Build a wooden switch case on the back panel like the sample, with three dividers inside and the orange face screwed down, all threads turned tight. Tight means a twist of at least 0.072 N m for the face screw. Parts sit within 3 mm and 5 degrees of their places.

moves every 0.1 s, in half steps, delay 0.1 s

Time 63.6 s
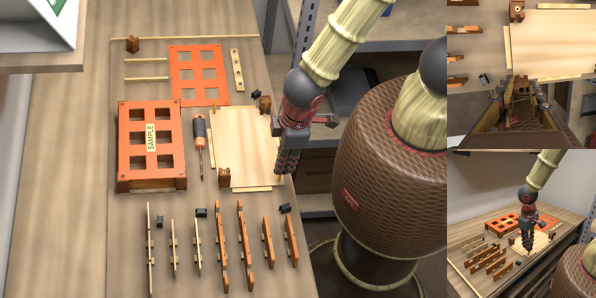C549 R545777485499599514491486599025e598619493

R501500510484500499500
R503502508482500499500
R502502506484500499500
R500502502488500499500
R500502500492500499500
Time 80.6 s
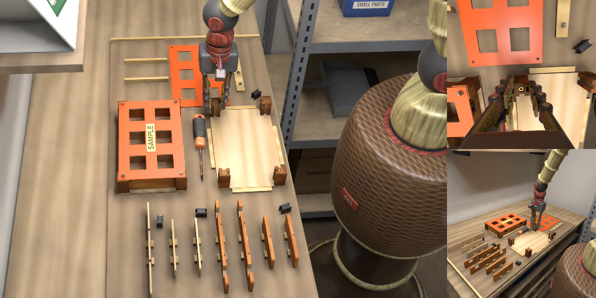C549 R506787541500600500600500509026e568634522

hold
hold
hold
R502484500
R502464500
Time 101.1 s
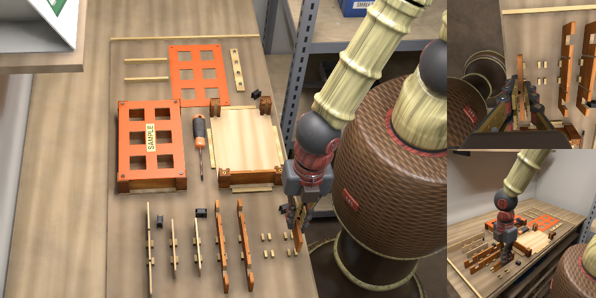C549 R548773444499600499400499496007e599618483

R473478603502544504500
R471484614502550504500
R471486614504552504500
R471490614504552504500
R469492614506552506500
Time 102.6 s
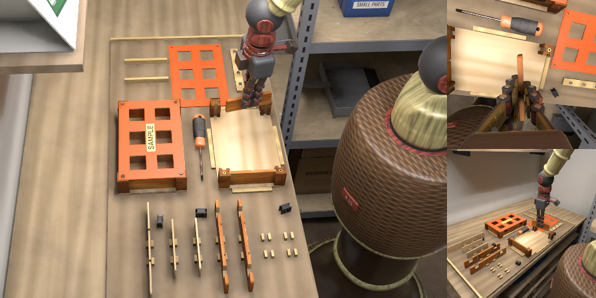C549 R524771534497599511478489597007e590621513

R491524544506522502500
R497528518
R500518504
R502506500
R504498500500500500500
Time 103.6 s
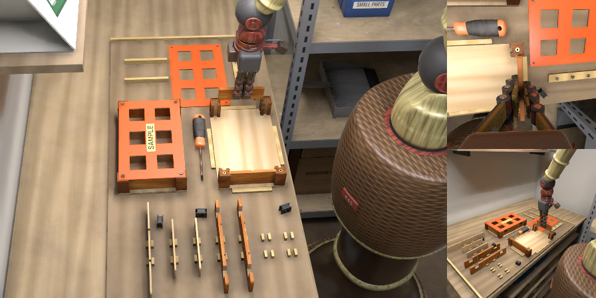C549 R522778542498599514491486599007e583625516

R502502498
R502502496
R504502494498500500500
R506504496492500499500
R508504503488500499500
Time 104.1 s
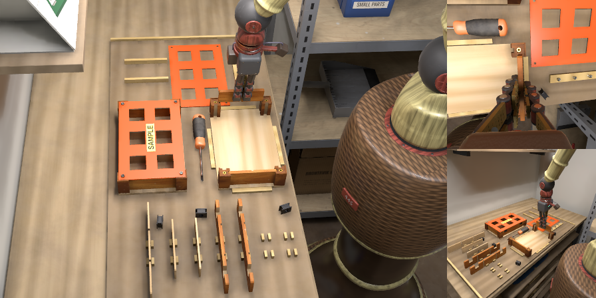C549 R522779541498599513491487599007e583625517

R504500506486500499500
R504500506486500499500
R502502504488500499500
R498502504490500499500
hold
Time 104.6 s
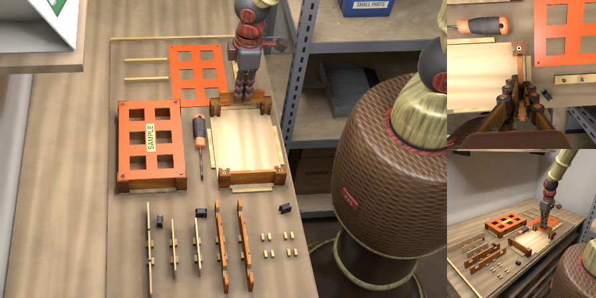C549 R522780543499600501491499600007e581626521

hold
hold
hold
hold
R506496498
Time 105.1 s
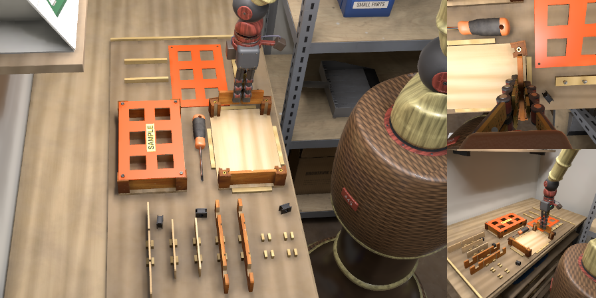C549 R522780543499600499491501600007e580626522

hold
R506496498
hold
hold
hold
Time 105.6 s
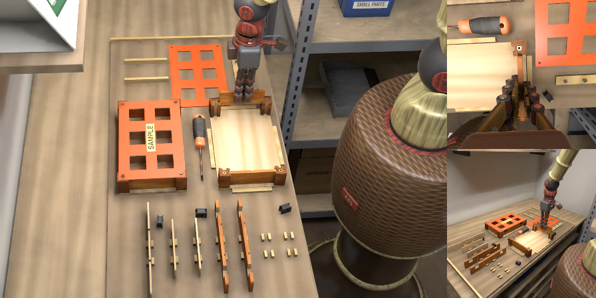C549 R523780543499600499491501600007e581626521

R502508498
R502518498
R502522498
R502520498
R502520498
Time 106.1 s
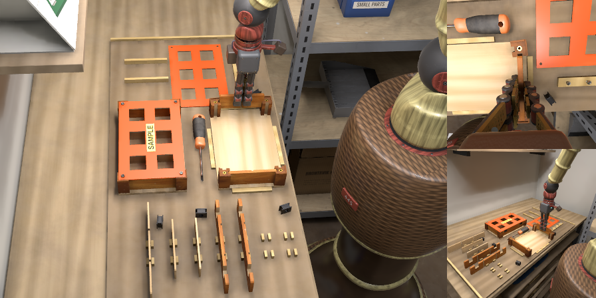C549 R523785543500600499491501600007e578629523

R502518498
R502512500
R502508500
hold
hold
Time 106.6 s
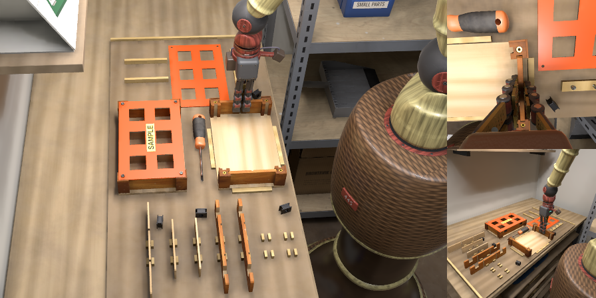C549 R522789543500600499491501600007e575631524

R502500498500500500517
hold
hold
hold
hold
hold
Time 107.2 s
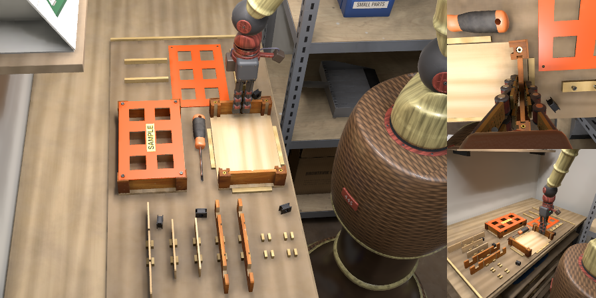C549 R522790542500600499491501600023e575631524

hold
hold
R504492500
R504472500
R502450500
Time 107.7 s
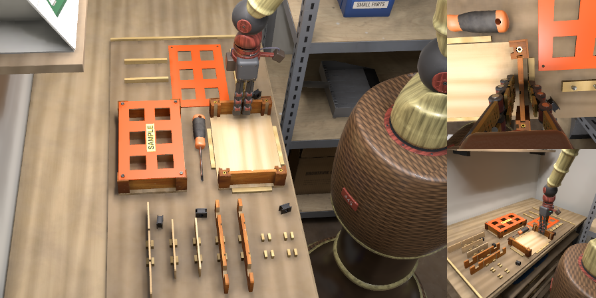C549 R523788543500600499491501600025e576630523

R502440498
R504448498
R502468500
hold
hold
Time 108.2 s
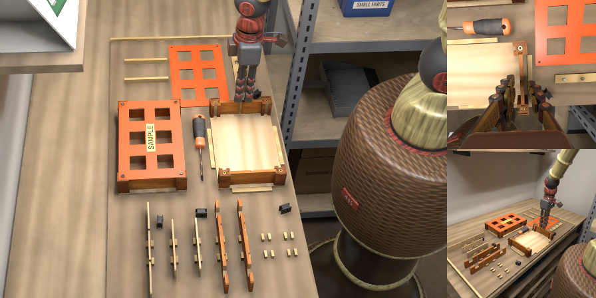C549 R523777543499600499491501600025e582625521

hold
R504490476500508502500
R505482452500520502500
R505476426500530500500
R504472408500540500500
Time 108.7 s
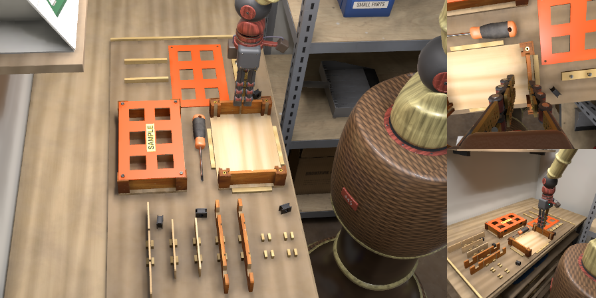C549 R523775533499600499505501600025e585623516

R503470396500544500500
R503470390498546500500
R503474388498548500500
R503480388498550500500
R503488388498550500500
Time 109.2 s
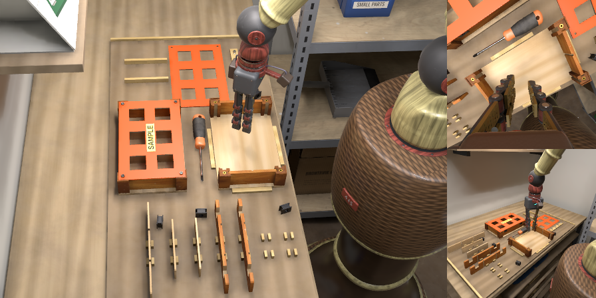C549 R522768504499600501547500588025e591619503

R505494386496550500500
R505498386496550500500
R503502386498550500500
R503508386498550500500
R501514388496550500500
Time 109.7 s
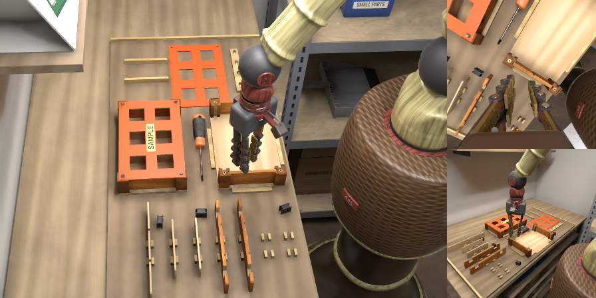C549 R523769472499600502582500557025e589620491

R503522390496548500500
R503524392496548502500
R503526396496546502500
R502524408496540500500
R502526434498530500500
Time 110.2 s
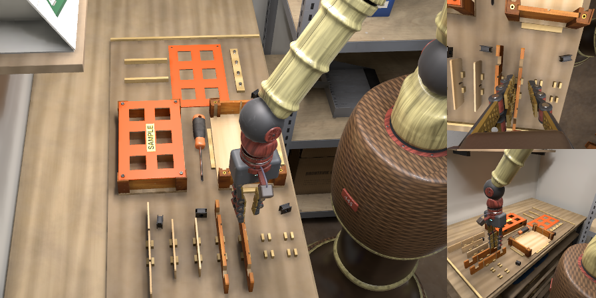C549 R523777442499600501599500515025e582626477

R500526462498518500500
R501516486496508500500
hold
hold
hold
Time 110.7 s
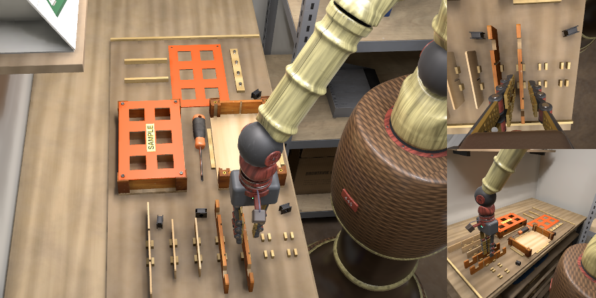C549 R523780439500600500600500510025e580629474

hold
hold
R498498502
R498498504
hold
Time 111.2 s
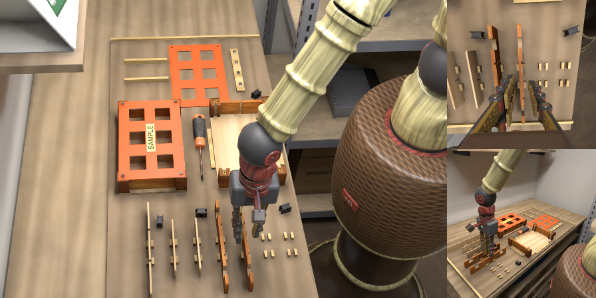C549 R523780438500600500600500510025e579629474

R500496504
hold
hold
R502512504
R502528504
R502534504
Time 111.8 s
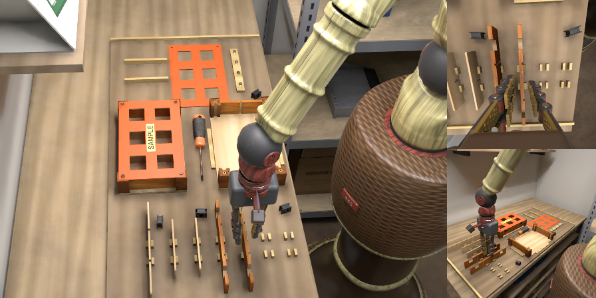C549 R523783439500600500600500510025e578631473

R500532502
R500530502
R502526504
R502514504
hold
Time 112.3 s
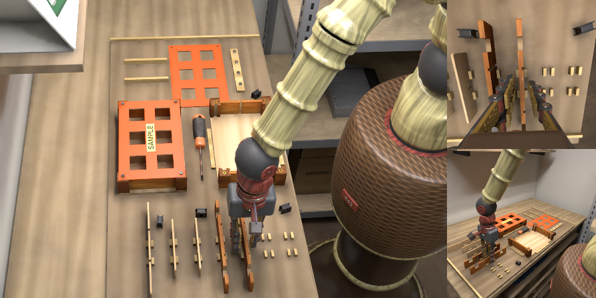C549 R523791439500600500600500510025e573635470

hold
R502496502500500500476
hold
hold
hold
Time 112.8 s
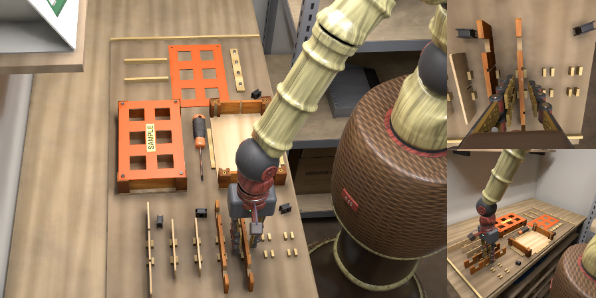C549 R523791439500600500600500510016e573635470

hold
hold
hold
hold
hold
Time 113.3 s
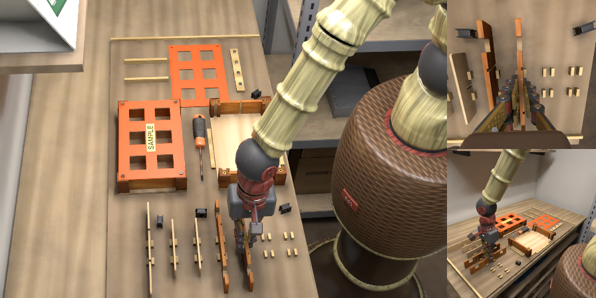C549 R523791439500600500600500510007e573635470

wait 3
Re490496493
hold
hold
R500472504
R500448504
R502432502
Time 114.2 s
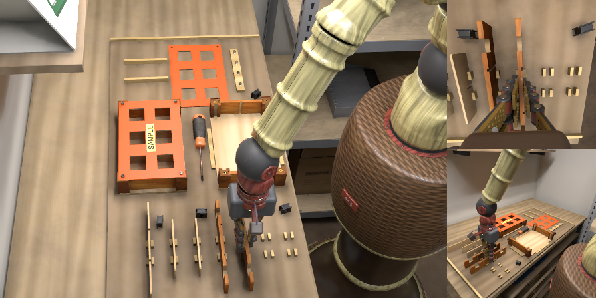C549 R522786439499600500600501510007e576631472

R502430506
R497432520
R491442540
R485460571500502496500
R480476597502502494500
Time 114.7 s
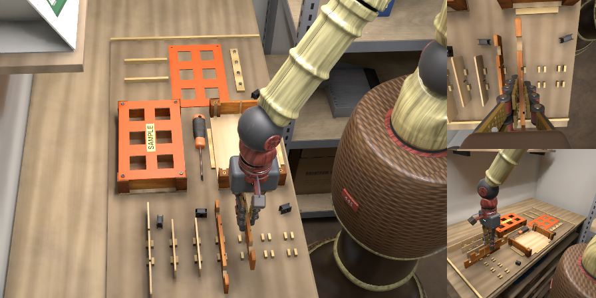C549 R522771445500600500600500510007e584623481

R477484611503500492500
R477488613502500494500
R477492613502500494500
R479496613502500494500
R479500613502500494500
